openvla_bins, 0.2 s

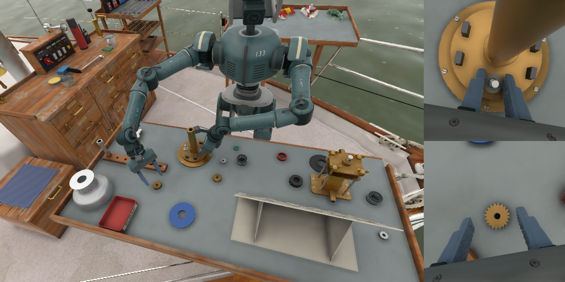R -248 156 922, 39 83 40, -70 55 -45, 59. L -45 42 1033, -43 49 75, 26 -73 63, 25. Base. Camera 1724, -5 -66 -75

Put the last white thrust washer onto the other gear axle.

128 128 128 128 128 128 136 128 128 128 128 128 128 92 128 128 128
